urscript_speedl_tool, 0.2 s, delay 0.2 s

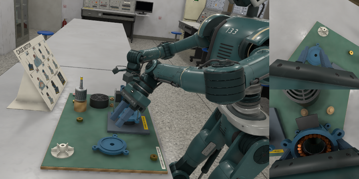R 33 489 1189, 0 100 0, -24 0 97, 110. L -14 401 775, -54 80 -26, -43 1 90, 39. Base. Camera 540, 4 35 94, 99 -11 0

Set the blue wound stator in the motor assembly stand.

speedl(in_tool([0.000, 0.000, 0.000, 0.00, 0.00, 0.00]), a=5) # right
rq_move(0) # right
speedl(in_tool([-0.026, -0.028, 0.069, 0.00, -0.02, -0.02]), a=5) # left
rq_move(166) # left
set_base([0.000, 0.000, 0.00])
